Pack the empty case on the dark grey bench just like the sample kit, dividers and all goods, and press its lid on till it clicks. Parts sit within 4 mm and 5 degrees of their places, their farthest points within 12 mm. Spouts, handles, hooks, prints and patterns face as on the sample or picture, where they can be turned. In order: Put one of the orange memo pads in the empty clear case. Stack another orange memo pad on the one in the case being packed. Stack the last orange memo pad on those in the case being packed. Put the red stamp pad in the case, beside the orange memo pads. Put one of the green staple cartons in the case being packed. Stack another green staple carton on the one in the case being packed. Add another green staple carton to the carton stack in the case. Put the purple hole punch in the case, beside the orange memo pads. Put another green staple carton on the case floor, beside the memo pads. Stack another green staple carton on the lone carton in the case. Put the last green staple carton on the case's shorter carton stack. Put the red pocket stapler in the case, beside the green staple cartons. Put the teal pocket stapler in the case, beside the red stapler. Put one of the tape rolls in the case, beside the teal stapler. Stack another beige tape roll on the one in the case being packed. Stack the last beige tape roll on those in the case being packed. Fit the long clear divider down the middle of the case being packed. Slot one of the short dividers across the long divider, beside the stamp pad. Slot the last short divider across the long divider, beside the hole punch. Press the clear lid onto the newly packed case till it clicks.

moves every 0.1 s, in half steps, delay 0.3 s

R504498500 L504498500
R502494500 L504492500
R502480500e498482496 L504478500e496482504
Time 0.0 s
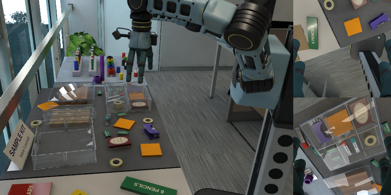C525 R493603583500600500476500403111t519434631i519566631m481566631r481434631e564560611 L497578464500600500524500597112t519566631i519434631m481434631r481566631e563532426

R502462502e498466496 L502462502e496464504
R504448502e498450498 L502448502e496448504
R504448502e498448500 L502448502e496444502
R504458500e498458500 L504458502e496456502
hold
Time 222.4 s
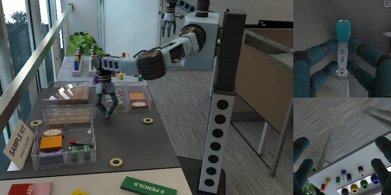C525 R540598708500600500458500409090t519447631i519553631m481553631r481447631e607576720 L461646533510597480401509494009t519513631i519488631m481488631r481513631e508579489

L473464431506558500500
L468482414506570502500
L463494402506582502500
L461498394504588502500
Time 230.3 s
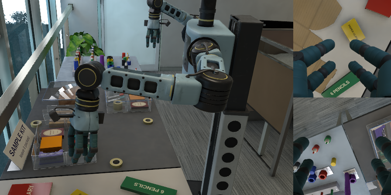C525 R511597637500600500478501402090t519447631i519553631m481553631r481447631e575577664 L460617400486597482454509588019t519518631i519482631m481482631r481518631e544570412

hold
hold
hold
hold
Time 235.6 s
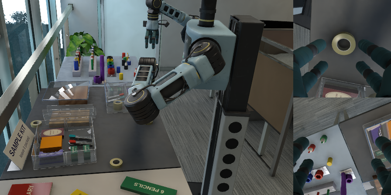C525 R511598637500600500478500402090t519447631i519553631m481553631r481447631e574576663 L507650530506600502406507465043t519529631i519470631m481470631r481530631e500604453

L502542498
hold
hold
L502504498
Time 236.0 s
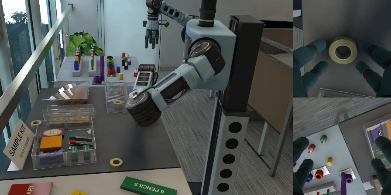C525 R511598637500600500478500402090t519447631i519553631m481553631r481447631e574576663 L507658530507600502405507469043t519529631i519470631m481470631r481530631e501606453

hold
hold
Lt500495500i500505500m500505500r500495500
hold
Lt500495500i500505500m500505500r500495500
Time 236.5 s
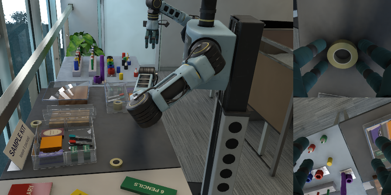C525 R511598637500600500478500402090t519447631i519553631m481553631r481447631e574576663 L507659530506600502405506469043t519529631i519470631m481470631r481529631e501607453

Lt500494500i500505500m500505500r500495500
Lt500495500i500505500m500505500r500495500
Lt500494500i500505500m500505500r500495500
Lt500499500i500505500m500502500r500495500
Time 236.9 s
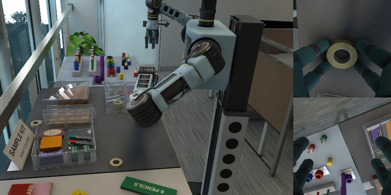C525 R510598637500600500478500402090t519447631i519553631m481553631r481447631e574576663 L507659530506600502405506469032t519524631i519476631m481476631r481526631e501607453

Lt500499500i500501500r500499500
Lt500495498i500506498m500507498r500494498
Lt500491497i500512496m500513496r500488496
L502500498t500489496i500516494m500516494r500484495e496494500
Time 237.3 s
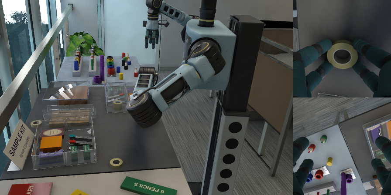C525 R511598637500600500478500402090t519447631i519553631m481553631r481447631e574576663 L507659530506600502405506469027t519522632i519478632m481478631r481524631e501607453

L502488498
L502474498i500514495m500515495
L502450498
L498430498i500513496
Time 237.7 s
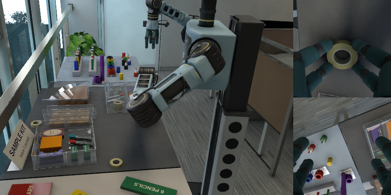C525 R511598637500600500478500402090t519447631i519553631m481553631r481447631e574576663 L507659530506600502405506469023t519520630i519480630m481480631r481522631e501606453

L492418496
L482418491500502500500
L461434482
L439454473
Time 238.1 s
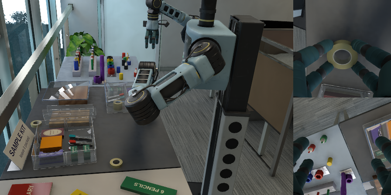C525 R511598637500600500478500402090t519447631i519553631m481553631r481447631e574576663 L507650530506600502405507469023t519519630i519480631m481480631r481522631e499603453

L410476460500502498500
L386488450500504500500
L365496441
L353498437500504502500
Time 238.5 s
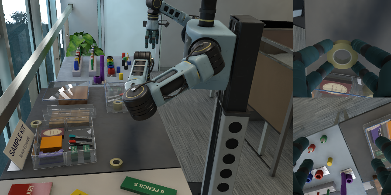C525 R511598637500600500478500402090t519447631i519553631m481553631r481447631e574576663 L498641527507600502405507469023t519519630i519480631m481480631r481522631e498598450

L345500432500506502500
L343498432
L341498430500506502500
L343500430
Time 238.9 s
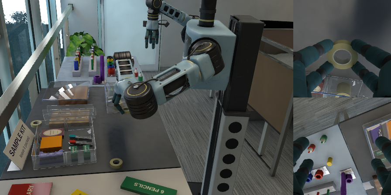C525 R511598637500600500478500402090t519447631i519553631m481553631r481447631e574576663 L476641518507600502404508472023t519519630i519480631m481480631r481522631e498594445

L355500435500504502500
L371502444500504502500
L396510453
L420520464
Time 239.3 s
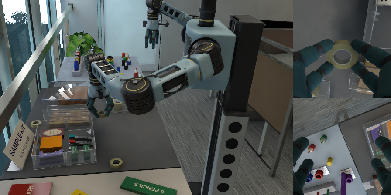C525 R510598637500600500478500402090t519447631i519553631m481553631r481447631e574576663 L451641507508600502404508475023t519519630i519480631m481480631r481522631e496590448

L447530475500502504500
L471534485
L488528493
hold
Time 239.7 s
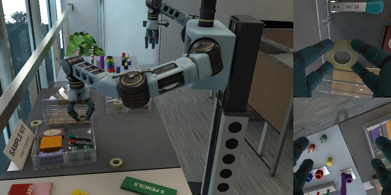C525 R510598637500600500478500402090t519447631i519553631m481553631r481447631e574576663 L436643501508600502403509476023t519519630i519480631m481480631r481522631e493589453

hold
hold
L502500498
hold
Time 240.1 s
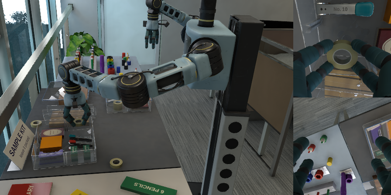C525 R511598637500600500478500402090t519447631i519553631m481553631r481447631e574576663 L435647501507600502403507476023t519519630i519480631m481480631r481522631e493590454

hold
L500506498500500498500
L500516498500500496500
L500530498500500492500
L500542496502500490500
L500546496502500490500
L500546498
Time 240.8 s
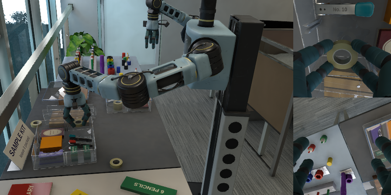C525 R511598637500600500478500402090t519447631i519553631m481553631r481447631e574576663 L435648501508600502403509476023t519519630i519480631m481480631r481522631e492590455

L502536498
L502526498
L502514498
hold
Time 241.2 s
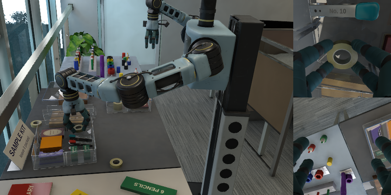C525 R510598637500600500478500402090t519447631i519553631m481553631r481447631e574576663 L434655500514599503404514476023t519519630i519480631m481480631r481522631e492593459

hold
L502500498
hold
hold
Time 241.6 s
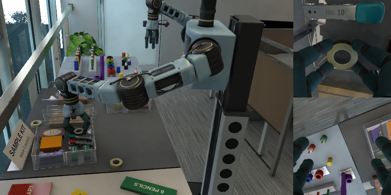C525 R511598637500600500478500402090t519447631i519553631m481553631r481447631e574576663 L434658500513599503404514477023t519519630i519480631m481480631r481522631e492593459

Lt500496499i500507498m500508498r500493498
Lt500499500i500499500m500499500r500499500
Lt500502500i500498500m500498500r500502500
Lt500504500i500496500m500496500r500504500
Lt500507500i500495500m500495500r500506500
Li500494500m500495500r500506500
Li500496500m500497500r500506500
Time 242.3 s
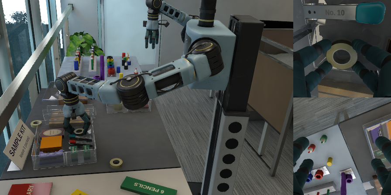C525 R511598637500600500478500402090t519447631i519553631m481553631r481447631e574576663 L434658500513599503404514477028t519522631i519477631m481477631r481524631e492593459

Lt499502500i500498500r500506500
hold
Lr500504501
hold
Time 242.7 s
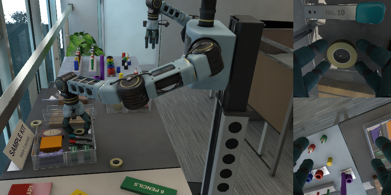C525 R511598637500600500478500402090t519447631i519553631m481553631r481447631e574576663 L434658500513599503404514477039t519527631i519472631m481473631r481529630e492593459

hold
L502488498r500502501
L502472498
L500444498r500500501
L502420498r500497500
L506414496r500496499
L513424489
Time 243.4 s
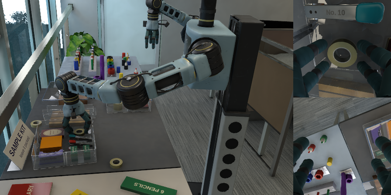C525 R510598637501600500478500402090t519447631i519553631m481553631r481447631e574576663 L434656500513599503404514476039t518528631i519472631m481472631r481532631e492592458

L525446473
L540468456500500500500r500499500
L564486429500500502500
L587494406
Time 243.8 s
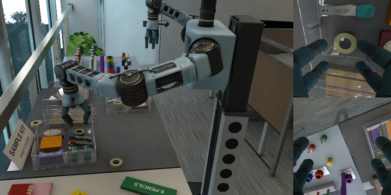C525 R511598637500600500478500402090t519447631i519553631m481553631r481447631e574576663 L435643500513599503404513477039t518528631i519472631m481472631r481528631e492588454

L606498387500500504500
L618498376
L623500370498502504500
L625500370498502504500
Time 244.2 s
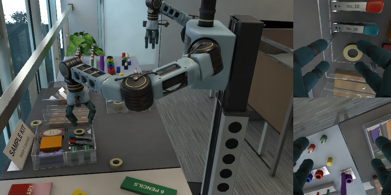C525 R510598637501600500478500402090t519447631i519553631m481553631r481447631e574577663 L445641489511599503404512476039t518528631i519472631m481472631r481528631e501588438

L616500380
L603502393498500502500
L584514412
L565528431
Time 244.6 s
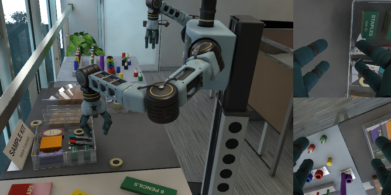C525 R511598637500600500478500402090t519447631i519553631m481553631r481447631e574576663 L463641469508600502403508477039t518528631i519472631m481472631r481528631e522583419

L544540454
L525542473500502500500
L513530487
hold
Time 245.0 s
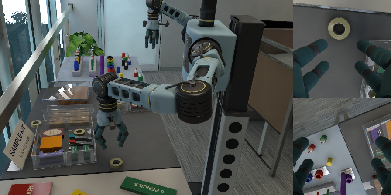C525 R511598637500600500478500402090t519447631i519553631m481553631r481447631e574576663 L476643455507600502403507477039t518528631i519472631m481472631r481528631e536577412

hold
hold
L502500500
hold
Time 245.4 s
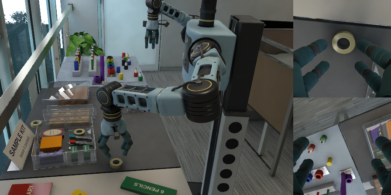C525 R510598637500600500478500402090t519447631i519553631m481553631r481447631e574576663 L478648453507600502403507478039t518528631i519472631m481472631r481528631e537577412

hold
hold
L502500502
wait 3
L502512500t500502500i500498500m500498500r500502500
L502526502
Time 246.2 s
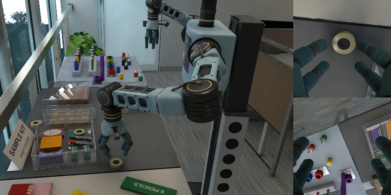C525 R511598637500600500478500402090t519447631i519553631m481553631r481447631e574576663 L478648453507600502403507478039t518528631i519472631m481472631r481528631e537577412

L502544502
L502556502
L502554500
L502542500
L504524500
